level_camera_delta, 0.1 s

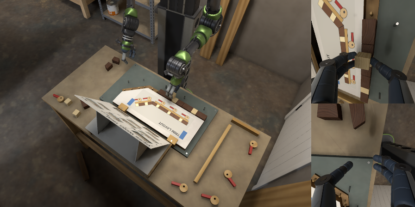R -179 1012 977, 0 100 0, 47 0 88, 47, tips 0 -33 145, 12 31 146, -12 32 146. L 89 1002 690, -20 95 -25, 60 32 73, 29, tips 0 23 145, 12 -23 145, -12 -22 146. Base. Camera 1094, -1 85 53, 100 1 0

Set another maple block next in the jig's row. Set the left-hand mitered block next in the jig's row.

R500500500500500500501t500500500i500500500 L500500500500500500485t500477491i500521493m500521493 B497451512
